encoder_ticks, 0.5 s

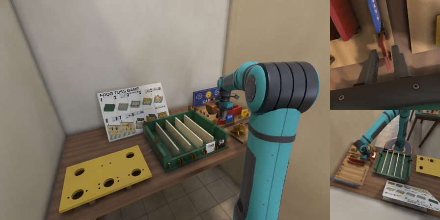R joints 34 4 106 0 70 -123, 571 -347 861, 0 0 -100, -100 3 0, 24. Base. Camera -72 333 1354, 83 -36 -43, -43 -90 -6
2438,2090,3256,2048,2845,652,24,0,0,2048

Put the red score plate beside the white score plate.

2438,2090,3258,2048,2843,652,0,0,0,2048
